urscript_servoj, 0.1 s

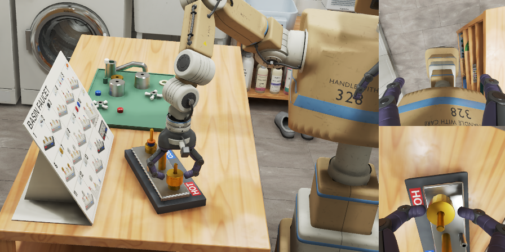R joints -32 139 -1 103 -38 29 -158, 355 -492 926, 0 0 -100, 35 -94 0, 48, tips 0 -33 131, 0 32 131. L joints 165 -12 -119 81 -41 77 -70, 284 -8 1186, 0 0 -100, 0 -100 0, 126, tips 0 75 146, 0 -74 147. Torso joints 467. Base. Camera 1666 -344 1810, -87 -8 -48, -13 99 8
servoj([-0.5522, 2.4227, -0.0164, 1.7986, -0.6668, 0.5019, -2.7529]) # right
rq_move(157) # right
set_thumb([0.000, -0.033, 0.131]) # right
set_index([0.000, 0.032, 0.131]) # right
servoj([2.8823, -0.2158, -2.0847, 1.4141, -0.7197, 1.3446, -1.2134]) # left
rq_move(0) # left
set_thumb([0.000, 0.075, 0.146]) # left
set_index([0.000, -0.074, 0.147]) # left
set_torso([0.467])
set_base([0.000, 0.000, 0.0000])

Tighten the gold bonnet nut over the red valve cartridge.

servoj([-0.5541, 2.4228, -0.0144, 1.7960, -0.6676, 0.5039, -2.7481]) # right
rq_move(175) # right
set_thumb([0.000, -0.028, 0.130]) # right
set_index([0.000, 0.027, 0.131]) # right
